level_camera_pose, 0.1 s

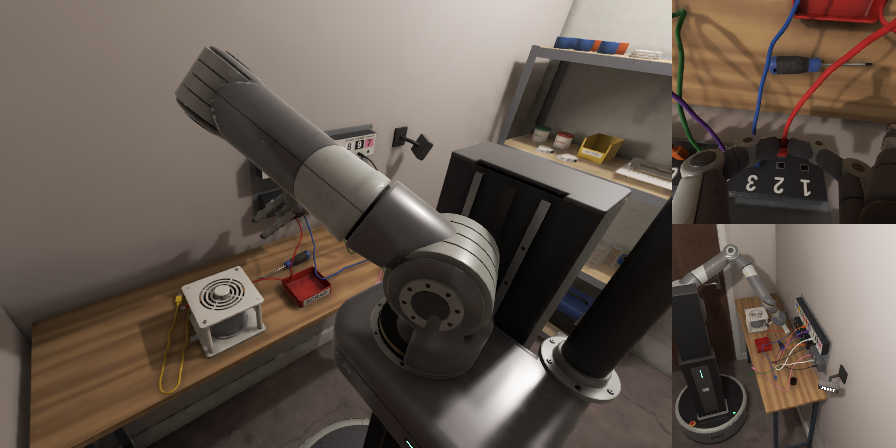R -97 575 902, -26 88 39, -79 4 -61, 8, tips 0 -17 157, 30 126 155, 0 14 161, -30 125 156. Base. Camera 1562, 4 55 84, 100 -7 0
R476644476474588539421504439008t500500500i500500500m500500500r500500500 B500500500

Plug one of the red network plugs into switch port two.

R474644477474589537422503438000t500510494i500499500m500485493
